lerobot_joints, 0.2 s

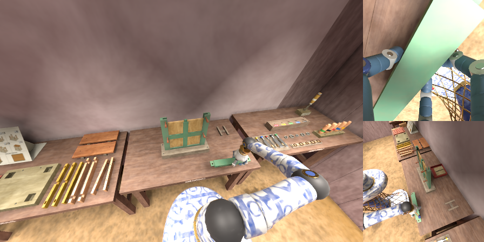R joints 88 85 62 95 93 -60 7, 401 -355 87, 4 -1 -100, -100 4 -4, 46, tips 0 -38 147, 21 18 145, -21 17 145. Torso joints 593. Base. Head -10 43. Camera 22 136 943, 72 -13 -68, -18 -98 0
{"j1.pos": 88.5, "j2.pos": 84.6, "j3.pos": 62.4, "j4.pos": 94.8, "j5.pos": 92.5, "j6.pos": -59.7, "j7.pos": 7.0, "grip.pos": 32, "thumb_x.pos": 0.0, "thumb_y.pos": -38.2, "thumb_z.pos": 147.0, "index_x.pos": 21.4, "index_y.pos": 17.6, "index_z.pos": 144.5, "middle_x.pos": -20.6, "middle_y.pos": 17.2, "middle_z.pos": 144.6, "t1.pos": 592.7, "forward.pos": 0.0, "left.pos": 0.0, "turn_left.pos": 0.0, "pan.pos": -10.2, "tilt.pos": 43.0}

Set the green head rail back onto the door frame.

{"j1.pos": 90.8, "j2.pos": 79.7, "j3.pos": 66.5, "j4.pos": 103.3, "j5.pos": 92.7, "j6.pos": -58.9, "j7.pos": 16.8, "grip.pos": 22, "thumb_x.pos": 0.0, "thumb_y.pos": -18.2, "thumb_z.pos": 141.4, "index_x.pos": 19.3, "index_y.pos": 1.8, "index_z.pos": 140.5, "middle_x.pos": -18.7, "middle_y.pos": 2.3, "middle_z.pos": 140.6, "t1.pos": 592.7, "forward.pos": -0.1, "left.pos": 0.2, "turn_left.pos": 0.0, "pan.pos": -10.2, "tilt.pos": 43.0}
